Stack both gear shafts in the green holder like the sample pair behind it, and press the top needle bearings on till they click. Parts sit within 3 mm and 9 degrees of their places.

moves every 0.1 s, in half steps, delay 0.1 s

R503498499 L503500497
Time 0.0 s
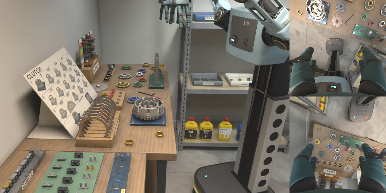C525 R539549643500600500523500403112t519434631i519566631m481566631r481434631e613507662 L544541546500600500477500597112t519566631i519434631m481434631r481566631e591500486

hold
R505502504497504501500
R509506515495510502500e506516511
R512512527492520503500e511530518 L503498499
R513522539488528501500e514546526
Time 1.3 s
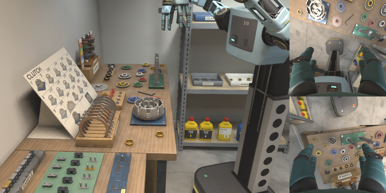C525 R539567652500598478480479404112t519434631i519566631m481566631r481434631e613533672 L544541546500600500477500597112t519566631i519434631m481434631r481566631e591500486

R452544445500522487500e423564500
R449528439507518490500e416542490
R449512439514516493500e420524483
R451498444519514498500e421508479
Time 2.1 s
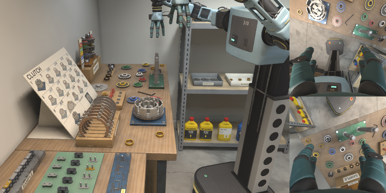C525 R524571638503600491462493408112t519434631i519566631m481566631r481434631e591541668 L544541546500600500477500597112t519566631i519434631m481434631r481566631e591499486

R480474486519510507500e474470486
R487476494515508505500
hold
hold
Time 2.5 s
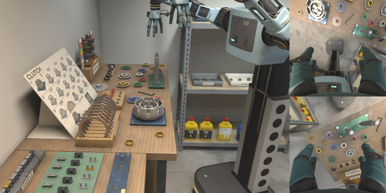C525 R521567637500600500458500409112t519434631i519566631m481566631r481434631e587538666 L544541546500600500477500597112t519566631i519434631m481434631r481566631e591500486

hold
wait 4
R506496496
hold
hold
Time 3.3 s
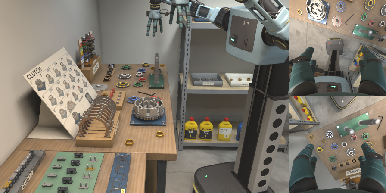C525 R521567637500600500457500410112t519434631i519566631m481566631r481434631e587537666 L544541546500600500477500597112t519566631i519434631m481434631r481566631e591500486

hold
hold
B501501498
B507505490
B518511475
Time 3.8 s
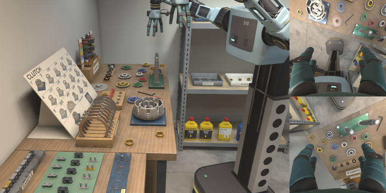C525 R522567637500600500457500410112t519434631i519566631m481566631r481434631e588537666 L544541546500600500478500597112t519566631i519434631m481434631r481566631e590500486

B530518459
B540524445
B547529435
B552531428
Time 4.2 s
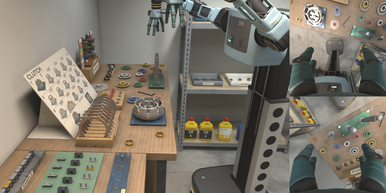C525 R523567641500600500446500416112t519434631i519566631m481566631r481434631e592537661 L533541548500600500490500599112t519566631i519434631m481434631r481566631e568500483

B555532425
B554531426
B550529431
B543525441
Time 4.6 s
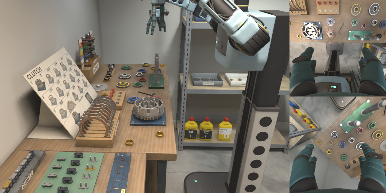C525 R525567649500600500430500429112t519434631i519566631m481566631r481434631e597537654 L515541555500600500511500599112t519566631i519434631m481434631r481566631e537500485

B534520453
B523514467
B512507483
hold
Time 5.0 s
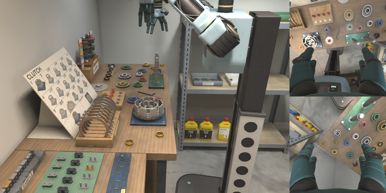C525 R526567653500600500421500438112t519434631i519566631m481566631r481434631e600538650 L506541561500600500523500597112t519566631i519434631m481434631r481566631e522499488

hold
hold
hold
hold
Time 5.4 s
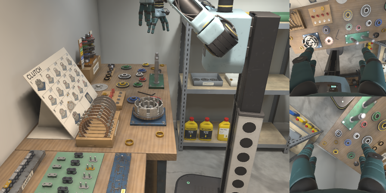C525 R528567653500600500421500438112t519434631i519566631m481566631r481434631e599537650 L507541562500600499523501597112t519566631i519434631m481434631r481566631e522500488

R498498495500508500500t500508500i500492500m500492500r500508500 L493500477
R502498495500518500500t500512500i500488500m500488500r500512500 L493498457
R506498492500530500500t500511500i500489500m500489500r500511500 L489498427
R505498489500540500500t500511499i500489499m500489499r500511499 L482498404
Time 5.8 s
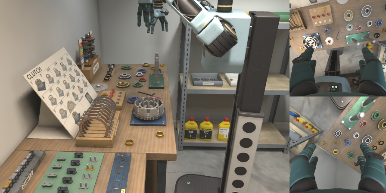C525 R527567653500600500418500442098t519443631i519557632m481557632r481443632e599537650 L505541559500600500523500597112t519566631i519434631m481434631r481566631e520499483

R501498487500546500500t500511500i500489500m500489500r500511500 L477498386
R500500487500546500500t500511500i500489500m500489500r500511500 L472498379
R500518491500536500500t500512500i500488500m500488500r500512500 L473500377e495504392
R502542495t500512500i500489500m500489500r500511500 L473500377e501508393
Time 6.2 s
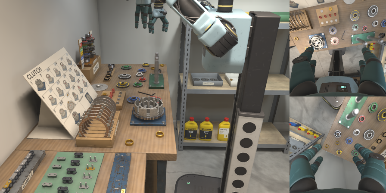C525 R527567652500600500407500462072t519457631i519545631m481545631r481455631e599538650 L502541543500600500523500597112t519566631i519434631m481434631r481566631e518499466

R503582497502512501500t500506500i500489500m500489500r500511500 L475500376e504512394
R503614497t500505500i500495500m500495500r500505500 L475498376e507518398
R503638497i500495500m500495500r500505500 L473498376e511522399
R502650496500500500500t500509499i500489498m500489498r500511498 L472498375e516526404
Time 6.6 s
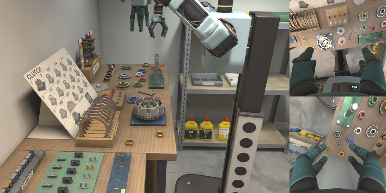C525 R527579651500600500405500469053t519466631i519535631m481535631r481465631e602541650 L498541525500600500523500597112t519566631i519434631m481434631r481566631e519501450

R503656497t500501500i500499500m500499500r500501500 L471500377e518528407
R503658497i500501500m500501500r500499500 L473500377
R503658497i500503500m500503500r500497500 L473500377
R503652497 L473500376
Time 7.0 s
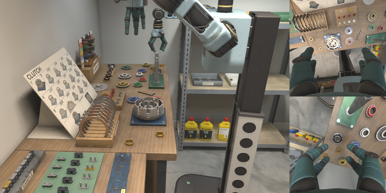C525 R527603651501600500405501469047t519468631i519532631m481532631r481468631e603544650 L493541506500600501524499597112t519566631i519434631m481434631r481566631e522506436

R503632497 L473498376
R503602497 L473498376
R503564499 L473498376e534538436
L473500376e534538441
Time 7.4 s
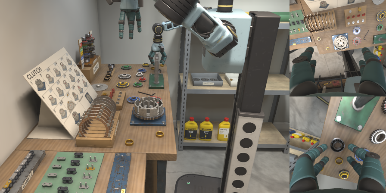C525 R527623651501600500405501469048t519468631i519532631m481532631r481468631e600546650 L489541488500600501524499597112t519566631i519434631m481434631r481566631e526512424

R503512499 L473500376e533536447
L473500376e531536452
L472498375
L472498379
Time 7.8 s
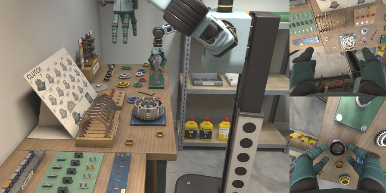C525 R527626651500600500405500469048t519468631i519532631m481532631r481468631e600546650 L484541470500600501524499597112t519566631i519434631m481434631r481566631e531518416

L476498394e528518473
L483500413e524506480
L491498443
L497498468
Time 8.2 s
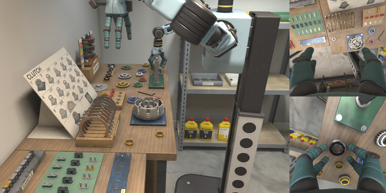C525 R527626651500600500405500469048t519468631i519532631m481532631r481468631e600546650 L480541454501600501524499597112t519566631i519434631m481434631r481566631e535521412

hold
hold
hold
hold
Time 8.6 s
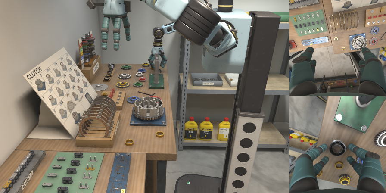C525 R527626651500600500405500469048t519468631i519532631m481532631r481468631e600546650 L480541452500600500524500597112t519566631i519434631m481434631r481566631e536521412

hold
hold
R502500501 L504498500
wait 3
R502514501
R502530501
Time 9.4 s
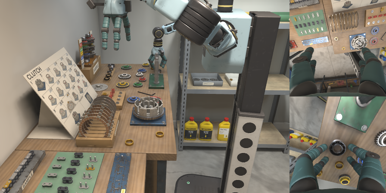C525 R527626651500600500405500469048t519468631i519532631m481532631r481468631e599546650 L480541452500600500524500597112t519566631i519434631m481434631r481566631e536521412

R503542499
R503544499t500506500i500494500m500494500r500506500
R503532499499498502500t500512500i500488500m500488500r500512500
R503520499t500509500i500492500m500492500r500508500
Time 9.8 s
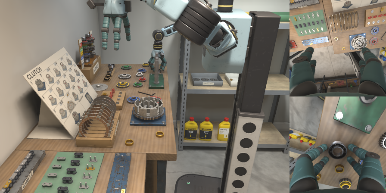C525 R527632652501600500405501469043t519471631i519530631m481530631r481470631e597547650 L480541452500600500524500597112t519566631i519434631m481434631r481566631e536521412

R503508499501496503500t500511497i500484496m500484496r500516496
R503504499t500525489i500461481m500461481r500538481
R503504499500498500500t500538477i500447459m500446459r500553460
R502502501t499539475i500446455m500446455r500553456
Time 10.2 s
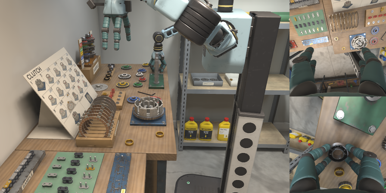C525 R527633651500600500405500468032t519477630i519525631m481525631r481476630e597547650 L480541452500600500524500597112t519566631i519434631m481434631r481566631e536521412

Rt499537477
Rm500447456r500552457
Ri500447456
Rt498536478
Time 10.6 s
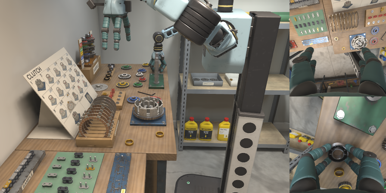C525 R527633651500600500405499467030t520478629i519524630m481524630r481477630e597547650 L480541452500600500524500597112t519566631i519434631m481434631r481566631e536521412

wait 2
R503486499
R502466496500504500500
R499438482500514500500
R498412466500526500500
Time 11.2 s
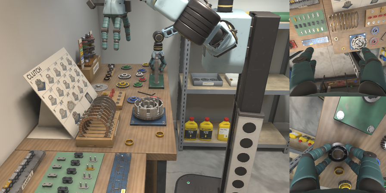C525 R527630651500600500405500469030t520478629i519524630m481524630r481477630e599546650 L480541452500600500524500597112t519566631i519434631m481434631r481566631e536521412

R496386447500536500500
R496372437500542500500
R493362429501546498500
R494360427501548498500
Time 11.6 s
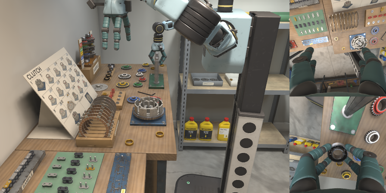C525 R526612643499600500401499489030t520478629i519524630m481524630r481477630e602545650 L480541452500600500524500597112t519566631i519434631m481434631r481566631e536521412

R494358427501548498500
R495364425498548499500e476470500 Le499498502
R493392413498546499500
R492428406498542499500
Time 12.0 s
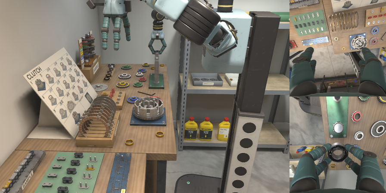C525 R525592631499600500401499514030t520478629i519524630m481524630r481477630e599541650 L480541452500600500524500597112t519566631i519434631m481434631r481566631e536520412

R493470413500534500500
R494498431500524500500
R498510457t498536479i501447455m501447456r501552457
hold
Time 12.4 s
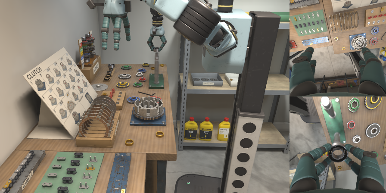C525 R523589620500600501404500529030t520478629i519524630m481524630r481477630e594539650 L480541452500600500524500597112t519566631i519434631m481434631r481566631e536520412

hold
hold
hold
Ri501447455m501447455r501552457
hold
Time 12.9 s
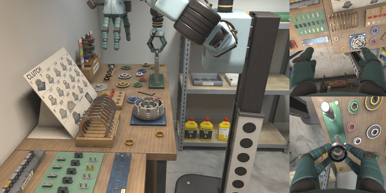C525 R523590619500600500404500529030t520478629i519524630m481524630r481477630e594539650 L480541452500600500524500597112t519566631i519434631m481434631r481566631e536520412

R503502499i501447455m501447455r501552457
R503506499i501447455m501447456r501552457
R503510499i501447455m501447456r501552457
R502512501i501447455m501447455r501552457
R502512501t497536479i501447455m501447455r501552457
